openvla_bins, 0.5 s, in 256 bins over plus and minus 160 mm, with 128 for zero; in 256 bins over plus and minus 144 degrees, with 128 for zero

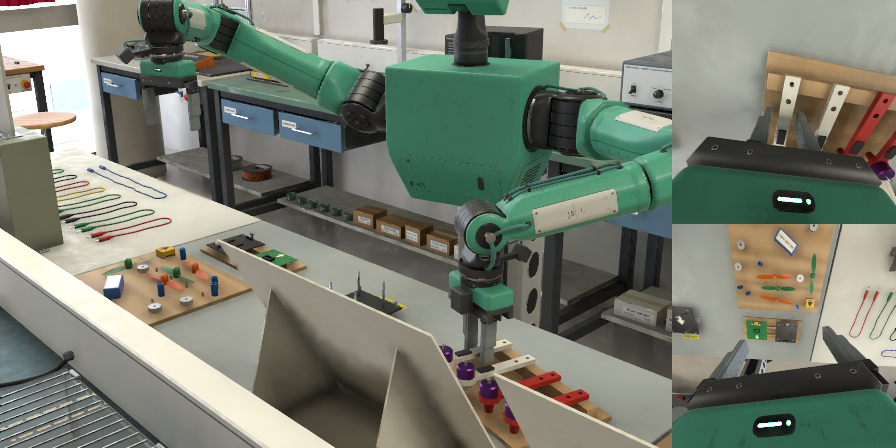R -326 -205 1684, 4 94 33, -81 -16 56, 110. L 228 200 1346, 4 94 34, 43 29 -86, 34. Base. Camera 680, -4 -94 -33

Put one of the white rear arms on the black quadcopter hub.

128 128 128 128 128 128 255 128 128 127 128 128 128 0 128 128 128
